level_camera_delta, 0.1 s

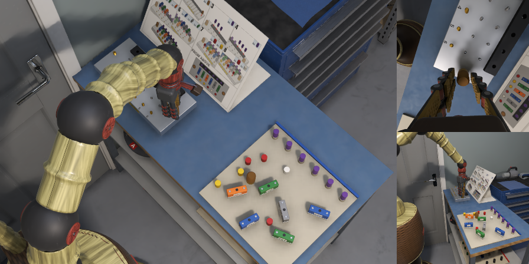R -116 1580 766, 0 100 0, 33 0 95, 34. Camera 1658, -3 92 40, 100 3 0

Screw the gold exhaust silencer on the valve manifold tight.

R500500500500445500500
